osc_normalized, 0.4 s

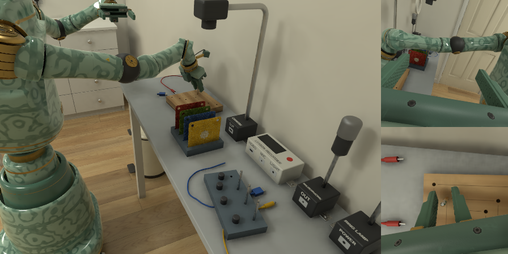R 713 7 60, 42 16 -90, 37 -93 0, 24. L 429 207 328, 7 -100 -7, -100 -7 7, 110. Base. Camera 258 -960 558, 33 76 -55, 92 -38 4

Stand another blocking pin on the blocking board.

[-0.035, -0.014, 0.079, 0.000, 0.000, 0.000, 0.57, 0.000, 0.000, 0.000, 0.000, 0.000, 0.000, -1.00, 0.000, 0.000, 0.000]
